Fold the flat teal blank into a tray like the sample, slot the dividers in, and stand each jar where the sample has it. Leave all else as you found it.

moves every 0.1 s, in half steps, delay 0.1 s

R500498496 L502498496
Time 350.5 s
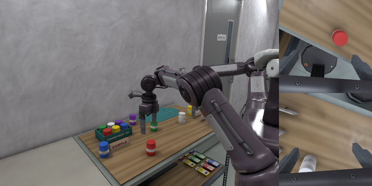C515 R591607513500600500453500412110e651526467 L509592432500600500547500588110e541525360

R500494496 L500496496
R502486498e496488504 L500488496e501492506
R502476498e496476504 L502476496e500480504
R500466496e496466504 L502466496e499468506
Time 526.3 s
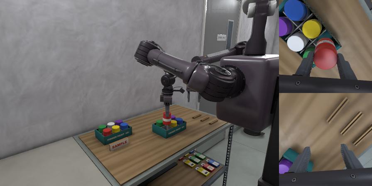C515 R598598546500600500599500488062e667505526 L541603494500600500489500401046e509506433

L501546494
L500548498
L500552498
L500550498
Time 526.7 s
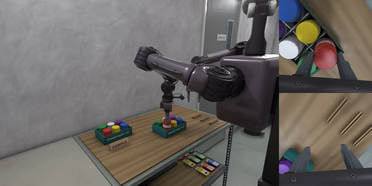C515 R598598546500600500599500488062e667505526 L541614494500600500489500401046e508512436

L500536496
L500520496500500498516e503506506
Le504500504
hold
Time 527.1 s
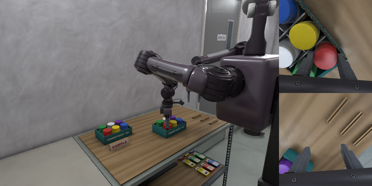C515 R598598546500600500599500488062e667505526 L541620494500600500489500401046e508514437

hold
hold
L500500498
L500486498
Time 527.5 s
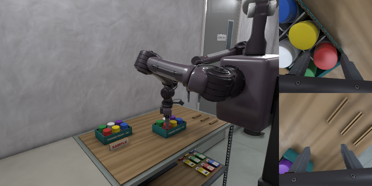C515 R598598547500600500599500488062e667505526 L541620494500600499489499401062e508514437

L500460498
L487436488
L465424472
L442428459
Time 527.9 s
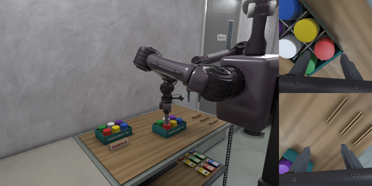C515 R598598547500600500599500488062e667505526 L537608491500600500489500401062e506508431

L423444449e472470426
L425460449
L442472461
L465484476
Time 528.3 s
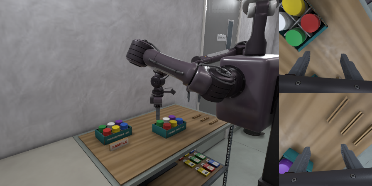C515 R598598546500600500599500488062e667505526 L522598482501600500489500401062e501504415

L489492491500500502500
hold
hold
hold
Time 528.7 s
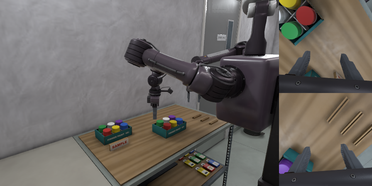C515 R598598547500600500599500488062e667505526 L521598481500600500489500401062e500503413

hold
hold
L500498496
hold
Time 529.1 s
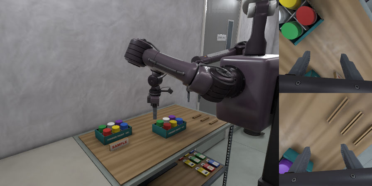C515 R598598546500600500599500488062e667505526 L521598480500600500489500401062e500503413

hold
hold
hold
hold
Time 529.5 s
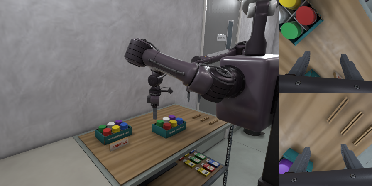C515 R598598546500600500599500488062e667505526 L521598480500600500489500401062e500503413

hold
hold
hold
hold
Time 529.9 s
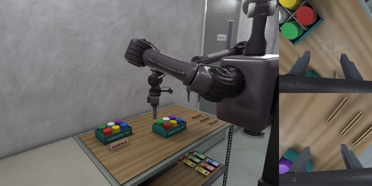C515 R598598546500600500599500488062e667505526 L521598480500600500489500401062e500503413

done
